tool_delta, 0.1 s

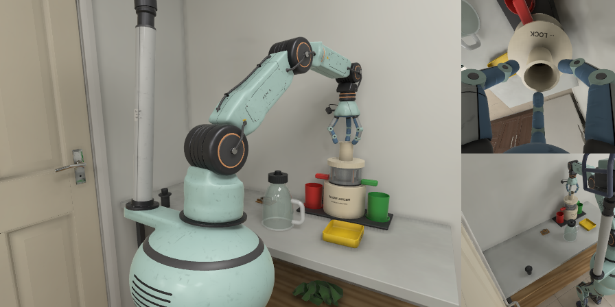R 445 144 1097, 0 100 -1, 100 0 -2, 61, tips 0 -38 146, 34 20 146, -33 19 147. Base. Camera 449, 0 17 99, 100 2 0

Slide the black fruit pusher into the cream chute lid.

R503469484499501496485t500507500i494496500m506496500 B500500500
